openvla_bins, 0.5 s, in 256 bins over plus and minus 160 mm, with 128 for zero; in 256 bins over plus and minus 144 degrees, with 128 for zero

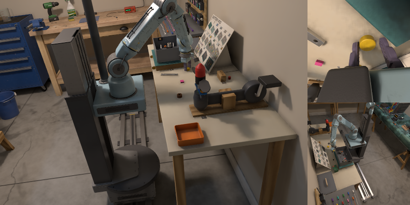R 214 -223 1656, 11 84 53, 57 -48 66, 42. Base. Camera 1539, -11 -85 -52

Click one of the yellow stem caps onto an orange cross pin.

128 129 129 128 128 128 9 128 128 128
